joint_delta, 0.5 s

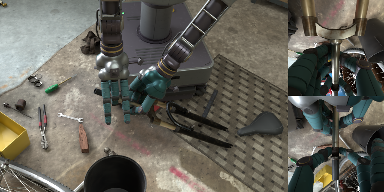R joints 10 79 -20 105 -7 -17 -6, 527 -307 380, 15 0 -99, 99 -1 15, 15, tips 0 -25 232, 37 138 227, 0 18 234, -37 124 232. L joints 1 105 6 77 139 8 34, 539 -220 301, 7 -51 -86, 99 -3 10, 0, tips 0 12 229, 37 -2 233, 0 -12 234, -37 -1 232. Torso joints 17. Camera 1372 -420 1402, -62 18 -76, 20 98 7

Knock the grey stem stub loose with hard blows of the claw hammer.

R503501501498498500499504t500498500i500501500m500503500r500500500 L498498498503501502500501t500485494i500506498m500509497r500502499
